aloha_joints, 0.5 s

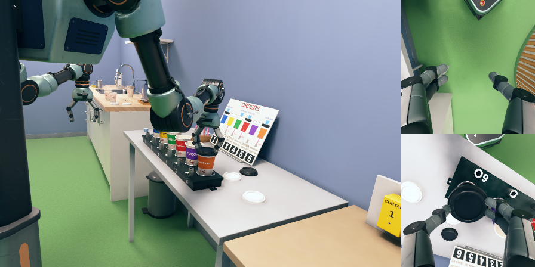R joints 19 8 87 8 -106 -79, 518 -288 149, 0 1 -100, 19 98 1, 63, tips 0 -41 145, 12 39 146, -12 40 146. L joints 21 16 88 15 -110 -43, 519 338 182, 0 1 -100, -74 67 1, 76, tips 0 48 145, 12 -46 147, -12 -46 146. Torso joints 915. Base. Camera -445 -606 459, 91 33 -24, 36 -93 7
[0.372, 0.278, 1.543, 0.268, -1.916, -0.742, 0.61, 0.000, 0.048, 0.145, 0.012, -0.046, 0.147, -0.012, -0.046, 0.146, 0.338, 0.141, 1.515, 0.145, -1.851, -1.386, 0.50, 0.000, -0.041, 0.145, 0.012, 0.039, 0.146, -0.012, 0.040, 0.146, 0.915, 0.000, 0.000, 0.000]

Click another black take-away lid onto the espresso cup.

[0.369, 0.279, 1.548, 0.270, -1.916, -0.741, 0.61, 0.000, 0.048, 0.145, 0.012, -0.045, 0.147, -0.012, -0.047, 0.146, 0.328, 0.142, 1.528, 0.140, -1.852, -1.384, 0.38, 0.000, -0.033, 0.145, 0.012, 0.033, 0.146, -0.012, 0.033, 0.146, 0.915, 0.000, 0.000, 0.000]
